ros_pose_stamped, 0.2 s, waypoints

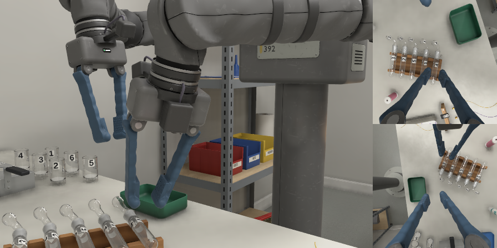R 651 -55 160, -1 21 -98, 99 10 2, 28. L 702 90 93, 3 -29 -96, -90 41 -16, 22. Camera 1039 463 267, -74 -65 -14, -66 75 -1
right_pose: {position: {x: 0.6513, y: -0.0546, z: 0.1605}, orientation: {x: -0.664, y: -0.740, z: -0.078, w: 0.074}}
right_gripper: {position: 0.0285}
left_pose: {position: {x: 0.7023, y: 0.0903, z: 0.0929}, orientation: {x: 0.525, y: -0.838, z: 0.134, w: 0.066}}
left_gripper: {position: 0.0219}

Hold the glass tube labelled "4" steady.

right_pose: {position: {x: 0.6514, y: -0.0545, z: 0.1606}, orientation: {x: -0.664, y: -0.740, z: -0.078, w: 0.074}}
left_pose: {position: {x: 0.7058, y: 0.0893, z: 0.0639}, orientation: {x: 0.524, y: -0.838, z: 0.134, w: 0.066}}
